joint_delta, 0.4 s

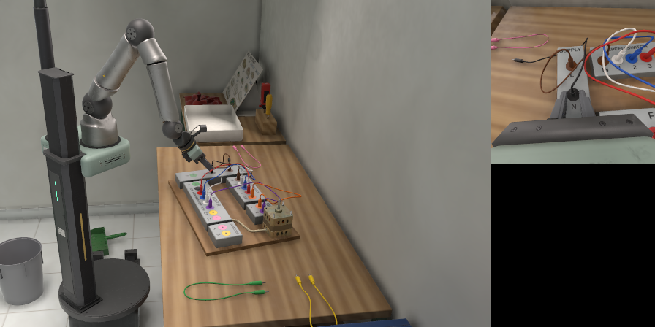R joints 74 30 -8 131 103 34 -148, 223 -444 942, 56 -31 -77, -49 -87 0, 23. Torso joints 579. Base. Camera -1079 -1639 1805, 71 55 -43, 63 -77 5

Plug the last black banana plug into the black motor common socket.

R502397479513327501687500 B500500500
